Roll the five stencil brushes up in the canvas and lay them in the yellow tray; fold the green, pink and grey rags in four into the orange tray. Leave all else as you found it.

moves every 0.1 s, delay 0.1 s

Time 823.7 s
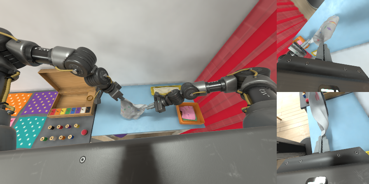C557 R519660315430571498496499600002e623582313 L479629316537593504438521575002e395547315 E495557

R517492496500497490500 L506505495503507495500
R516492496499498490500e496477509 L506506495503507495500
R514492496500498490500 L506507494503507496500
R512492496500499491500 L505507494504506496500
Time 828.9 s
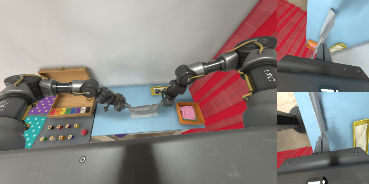C557 R544661322480598498493500600002e610560326 L488660317561579504476513596002e387584304 E495557

R499503515 L498504515
R499503516 L498504515
R499504516 L499504515
R499504515 L499503516501500500500
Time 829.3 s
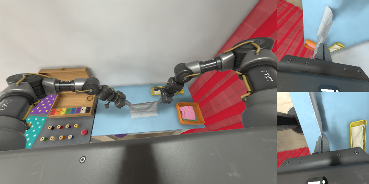C557 R543663329480598498492500600002e609561326 L487662324561579504476513596002e388584305 E495557

R499504515 L499503516
R499503515e494498503 L499503516
R499503514 L499503514
R499502513 L498503513
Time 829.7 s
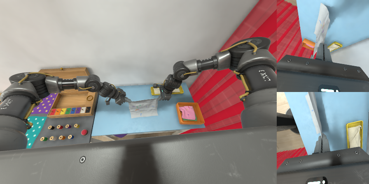C557 R543664335479598498493500600002e607561327 L487664331561579505476512596002e390584307 E495557

R499502510 L499502510
R499502507 L500501508
R500501505 L500501504
L500500502
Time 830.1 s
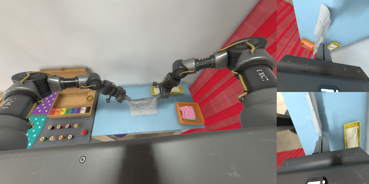C557 R542665339480598498493500600002e605561328 L486664335561579505476512596002e392584308 E495557

hold
R500500500
hold
hold
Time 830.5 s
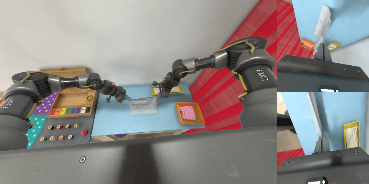C557 R542665340480598499493500600002e605561328 L486664335561579505476512596002e392584308 E495557

hold
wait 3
R500501500 L500501500
R500502502 L499503502
R500504504 L499504503
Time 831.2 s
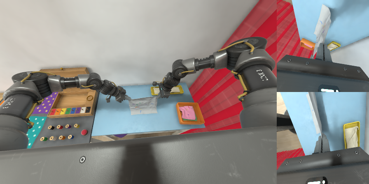C557 R542665340480598498493500600002e605561328 L486665335561579505476512596002e392584308 E495557

R499506506 L500506505
R499508507 L500508507500500501500
R500510508 L499510509
R500511509 L499511509500500501500
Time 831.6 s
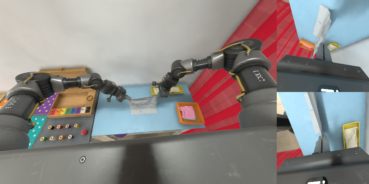C557 R542668342479598498493500600002e604563329 L486668338561579505476512596002e394585308 E495557

R500511509 L499511509500500502500
R499511510 L499511510
R499511510 L499511510500500501500
R499512509 L500512509500500501500
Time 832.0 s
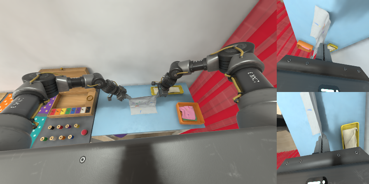C557 R542673346479598498493500600002e602566329 L486673342559580505476512596002e397587309 E495557

R500512508 L499512508
R500512508 L499512507
R500512507 L500512507
R499512507 L500513506
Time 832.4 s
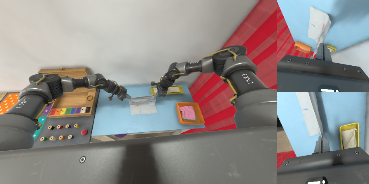C557 R542678350479598498493500600002e599570330 L486678345559581505476512596002e401589310 E495557

R500512506 L499512506
R500511505 L499511506
R500508504e494503501 L499508505
R500506503 L500506503
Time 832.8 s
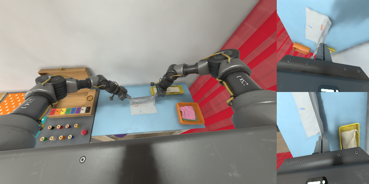C557 R541683352479598498493500600002e596574330 L485683348559581505476512596002e404592310 E495557

R499503502 L500503501
R500502501 L500502500
hold
L500500500
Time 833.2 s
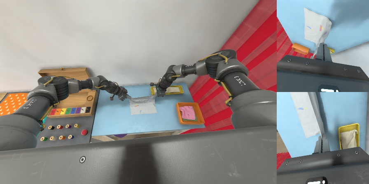C557 R541685353479598498493500600002e595575330 L485684349559581505476512596002e405593310 E495557

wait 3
R500500499
R500500498501499500500 L500500499501500501500
R501502496503499499500 L500502496502500502500
R501503494505500499500 L501504493503500502500
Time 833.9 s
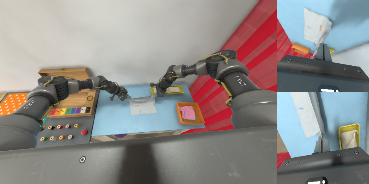C557 R541685353480598499492499600002e595575330 L485685348558581505476511596002e405593310 E495557

R502505490507501499500 L501506489505500503500
R502506488509500499500 L502508487507499504500
R502508487510500499500e514511492 L502509486508499504500
R502509488510500500500e516517489 L502510485509499504500
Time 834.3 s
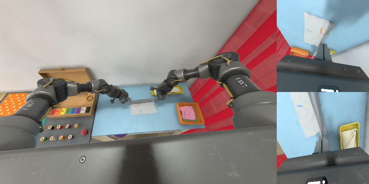C557 R542688349481598510492488599002e598577328 L486687344554583512474502597002e404595309 E495557

R502510487511500500500 L502510485509498504500
R502510488512500501500 L502510485509498503500
R502510487512500501500 L502511485509498503500
R502510487511500501500 L501510486509498502500
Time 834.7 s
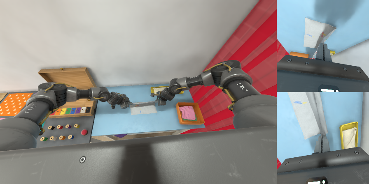C557 R543692343481595526492472596002e604584324 L487692338549584525473488595002e401599305 E495557

R502511488511500501500e513521485 L502510487509498502500
R502512489511500501500e515526480 L501511487509498502500
R502512489510500501500e514525480 L502513487508498502500
R502513490510500501500e511525480 L502514488508498502500
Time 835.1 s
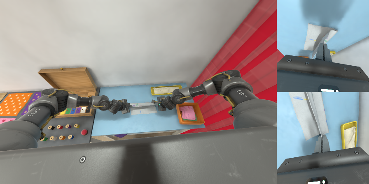C557 R544697338480589540493458590002e609592318 L488696332546581536470475592002e401606301 E495557

R502513491510500501500e510526478 L502514489508498501500
R501514491510500501500e508527476 L501513490508498501500
R501514492509500501500e505527477 L501514490508498501500
R502514492509500501500e502527477 L501515490508497501500
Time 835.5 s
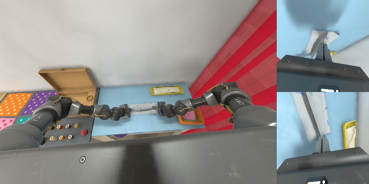C557 R544703334479583551493446584002e613603309 L488702327543578546469465588002e402613296 E495557

R502514493509500501500e499527477 L501515491508498501500
R501513495509500501500e497526478 L502513493507498501500
R500511496508499501500e496522482 L501512495506498501500
R500509497506499501500e496516486 L500510495505499500500
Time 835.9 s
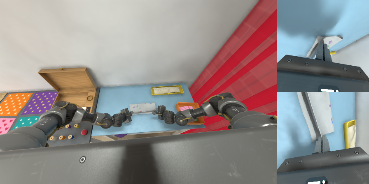C557 R545708332478576561494437577002e613614300 L489708324540573555466456583002e405620291 E495557

R500505499504500500500e496510491 L500505497
L500503499502500500500
R499501500501500500500
R500500500
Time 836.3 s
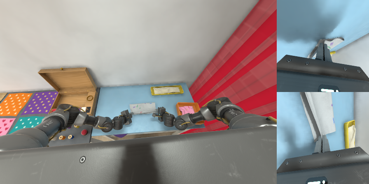C557 R545710331478573564494433574002e612618296 L489711323540571559466452581002e408623288 E495557

hold
hold
R500500500500500500522 L500499500500499500522
hold
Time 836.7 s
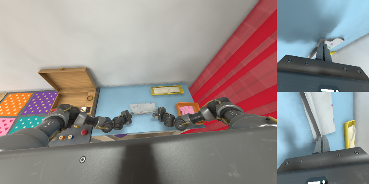C557 R545710331478573564494433574002e612619295 L489711323540571559466452581002e408624288 E495557

R500499500 L500500500500500500500
L500500500
hold
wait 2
R500499500 L500498499
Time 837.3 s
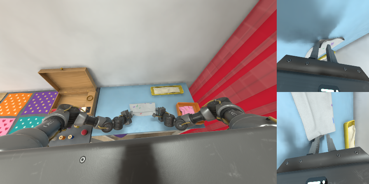C557 R545710331478573564494433574024e612618295 L489710323540571559466452581024e408624288 E495557

R500497499 L499497499
R500495499 L499496499
R500495499 L499496499
R501495498 L499495499
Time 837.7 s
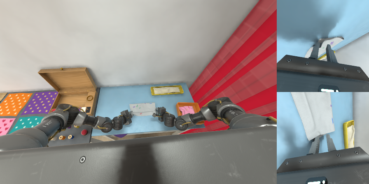C557 R545709331478573564494433574024e613618296 L489709323540571559466452581024e407623288 E495557

R501493496 L499494498
R502491494 L498492496
R503488493 L496489494
R503487491 L495488493
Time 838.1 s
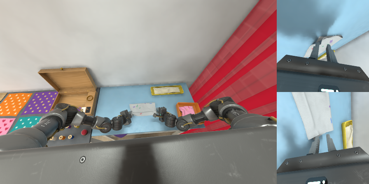C557 R546705329478573564494433574024e614617295 L488706321540571559466452581024e405622288 E495557

R502487491499501501500e511500490 L493488492
R502490494497504502500e511499490 L492488493498501499500e488490503
R502492497495507503503 L489489495497501497500e484487504
R500495500493509505500 L486491499496502495500e479485502
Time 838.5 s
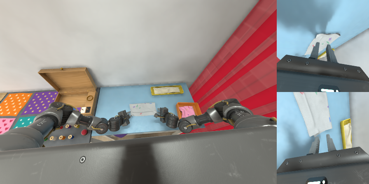C557 R547700326479575563498435576024e619616293 L485701319541571557466454582024e401620289 E495557

R500498502491511506500 L483494500494503493500
R499498502490512507500 L482494502493504493500
R499497502490512507500 L480494501493504493500
R500497501490511506500 L481493501493503492500
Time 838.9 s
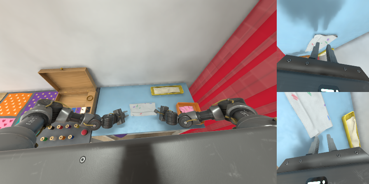C557 R547699326481581556516446583027e621614293 L478698319550571549466464587024e392612289 E495557

R500498501490511506503 L481494501492503492500
R500498502490511506500 L481493502492504492500e479483495
R500498502490511506500 L480493502493504492500e478487490
R500498501490512506500 L479494501493504492500e480488491
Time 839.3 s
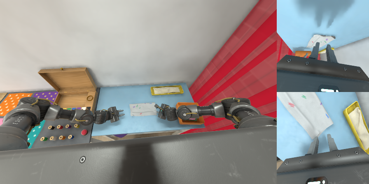C557 R547698327483586547534460585030e623612293 L470695319560570539467477592024e382605288 E495557

R499498500490512506503 L480494501493504493500
R499497501490512506500 L481492502493503493500
R500498502490512507500 L482493502493503493500
R500498502490512506500 L483494501493503493500
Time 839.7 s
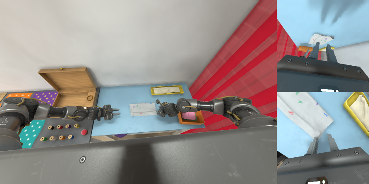C557 R547697328482591538552476582033e623611294 L461692320569566529469490595024e375599285 E495557

R499498501490512506503e495496508 L484494501494503494500
R498499503491512505500 L489496500496502496500
R498500504492513504500 L494498500498501498500
R499502505493514502500
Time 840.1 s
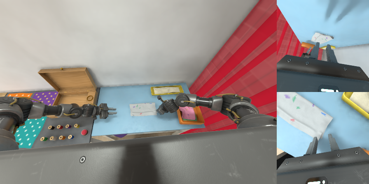C557 R546697329480594529567492574036e621610296 L456690320575563522472499596024e372596284 E495557

R499503506494515501500
R498504506495516501500
R499505506495516501503
R499504506494516500500
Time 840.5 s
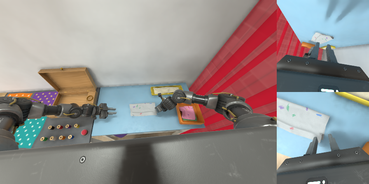C557 R546698331484596525582499557036e617612298 L455690320575563522472500596024e371596284 E495557

R499504506494515500504
R498504507495515500500
R499504506495515501500
R499504506495515501500
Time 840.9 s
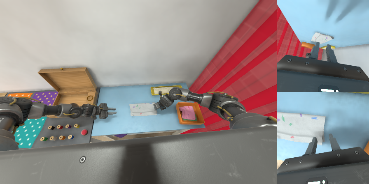C557 R545700334489597520593503537040e611614301 L455690320575563522472500596024e371596284 E495557

R499504505495515500500e488501507 L500500500
R498504505495514500503
R498503505496513500500
R499502504497509500500
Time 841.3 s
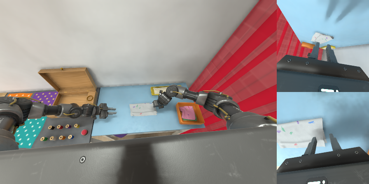C557 R545702336492599515599506516043e606615303 L455690320575563522472500596024e371596284 E495557

R500501502499505500500
hold
hold
hold
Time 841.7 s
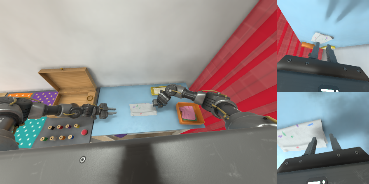C557 R544702337492599514599506509043e604616304 L455690320575563522472500596024e371596284 E495557

R499501500
R499502500499500500500
R498505499
R497508499
R496511498499500500500
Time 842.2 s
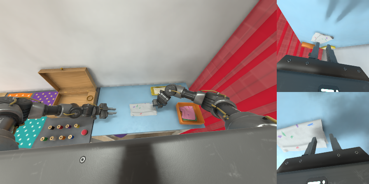C557 R544703337492599513599506509043e604616304 L455690320575563522472500596024e371596284 E495557

R496513498
R497513498
R499512499
R499511500
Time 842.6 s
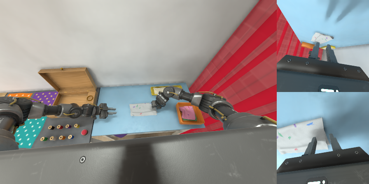C557 R542708336493599512599506509043e601619303 L455690320575563522472500596024e372596284 E495557

R500511499
R500508499
R500505500
hold
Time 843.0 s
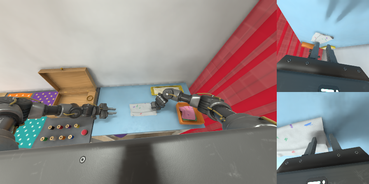C557 R542713336493599512599506509043e600620302 L455690320575563522472500596024e371596284 E495557

hold
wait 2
R500501500
R500502500
R500502500
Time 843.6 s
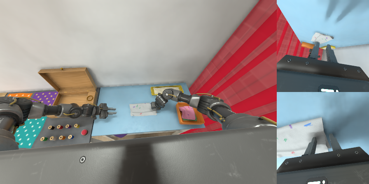C557 R542714336492599512599506509043e599621302 L455690320575563522472500596024e371596284 E495557

R499502500500500500493
R498501500
R496500499500500500488
R496500499
